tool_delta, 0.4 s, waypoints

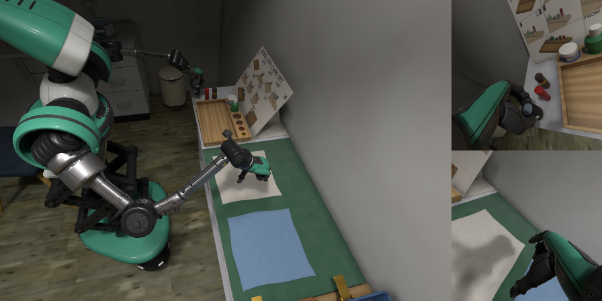R 142 730 499, 1 100 -1, 95 0 33, 72, tips 15 -12 123, 15 105 124, 6 44 75, -10 40 66, -22 39 60. L -122 783 1127, 1 100 -1, -73 0 -68, 25, tips 15 -26 124, 24 -66 125, 6 -66 125, -10 -40 60, -21 -40 55. Base. Camera 863, 4 76 65, 100 -5 0

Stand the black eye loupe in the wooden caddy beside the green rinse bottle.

R500500499500500500499t500500500i500500501m500500500r500500500l500500500 L534496424499500514485t501482496i499508498m500510497r500499496l500499497 B500500500
